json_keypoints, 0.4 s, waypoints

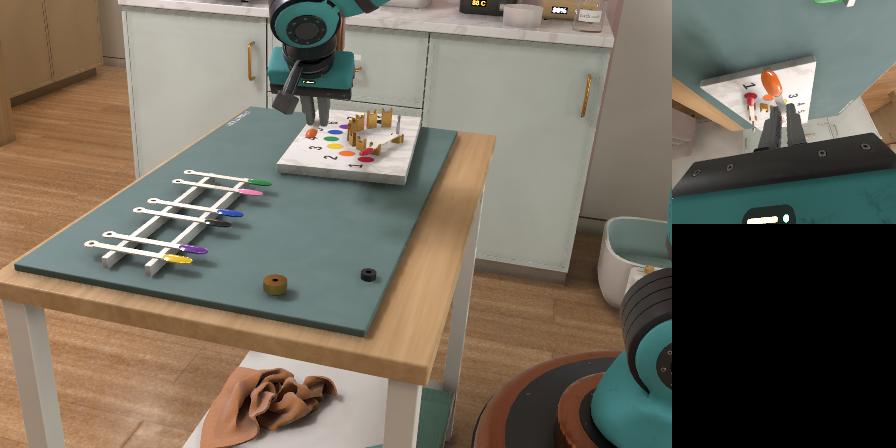R 595 -100 831, 11 -59 -80, 98 18 0, 9. Camera 254 881 1138, 27 -87 -42, -95 -31 4
{"arm": {"points": [581.7, -28.8, 927.0, 580.4, -102.2, 831.0, 608.9, -97.0, 831.1]}}

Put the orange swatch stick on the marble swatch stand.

{"arm": {"points": [572.8, -98.9, 925.6, 536.3, -162.9, 829.9, 561.8, -171.7, 829.9]}}
